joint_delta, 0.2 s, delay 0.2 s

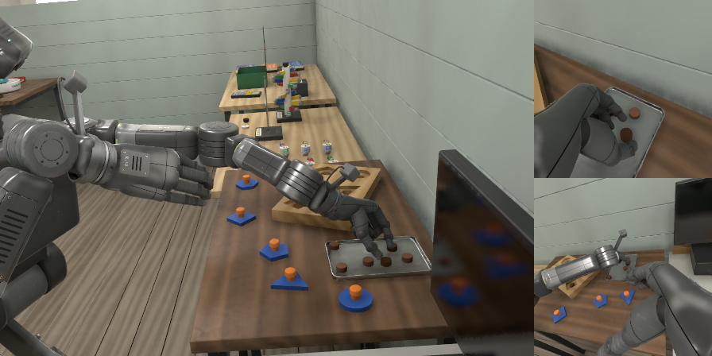R joints 81 33 -34 112 -96 79 -109, 461 -22 1096, -24 73 -64, 96 29 -2, 96, tips 15 -12 123, 21 106 124, 4 106 125, -13 107 122, -28 104 102. L joints 93 25 -86 62 37 -76 127, 762 232 866, 53 -18 -83, -32 -95 0, 18, tips 15 -24 124, 15 -70 126, 6 -43 74, -10 -40 66, -21 -39 60. Torso joints 189. Camera 878 -621 1377, -36 85 -38, 93 35 -8

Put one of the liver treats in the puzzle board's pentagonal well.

L480500499486487522504500t500500500i500500500m500500500r500500500l501500500
